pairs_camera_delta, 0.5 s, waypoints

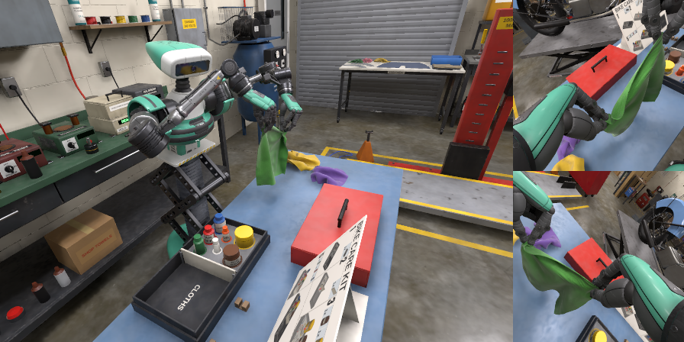R 29 -146 917, 5 87 49, 99 4 -16, 0, tips 16 40 125, 24 49 125, 7 49 125, -10 43 56, -22 42 51. L 111 -172 1088, -26 91 32, -64 -41 65, 0, tips 14 -37 124, 24 -47 125, 5 -50 125, -10 -43 56, -22 -42 51. Base. Camera 663, -5 -87 -49

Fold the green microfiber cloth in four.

R: position x=+4 y=-20 z=+4 rotation rx=+0.2 ry=+4.0 rz=+2.4 thumb thumb_x=+3 thumb_y=+30 thumb_z=-14 index index_x=-5 index_y=-15 index_z=-7 middle middle_x=-2 middle_y=-14 middle_z=-8 ring ring_x=+0 ring_y=+0 ring_z=+0 little little_x=+0 little_y=+0 little_z=+0 | L: position x=-7 y=+28 z=+10 rotation rx=-7.1 ry=-8.2 rz=+11.4 thumb thumb_x=+4 thumb_y=-30 thumb_z=-13 index index_x=-6 index_y=+14 index_z=-7 middle middle_x=-1 middle_y=+14 middle_z=-9 ring ring_x=+0 ring_y=+1 ring_z=+0 little little_x=+1 little_y=+1 little_z=+1 | base forward=+0 left=+0 turn_left=+0.0
